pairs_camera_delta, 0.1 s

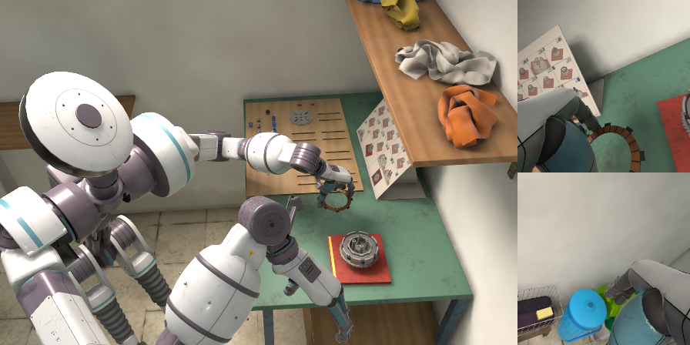R 120 286 982, 4 72 70, 75 44 -50, 119, tips 21 -14 152, 30 130 154, 6 130 155. L 275 90 1664, 5 71 70, -92 30 -24, 70, tips 21 3 154, 21 -118 156, 9 -56 78. Base. Camera 1351, -4 -72 -69

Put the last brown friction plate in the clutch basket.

R: position x=+0 y=+0 z=+0 thumb thumb_x=+0 thumb_y=+0 thumb_z=+0 | L: position x=+11 y=+17 z=-32 rotation rx=-0.3 ry=+7.1 rz=+7.1 grip=-15 thumb thumb_x=+0 thumb_y=-6 thumb_z=+2 index index_x=+0 index_y=+5 index_z=+1 middle middle_x=+0 middle_y=+0 middle_z=+0 | base forward=+0 left=+0 turn_left=+0.0
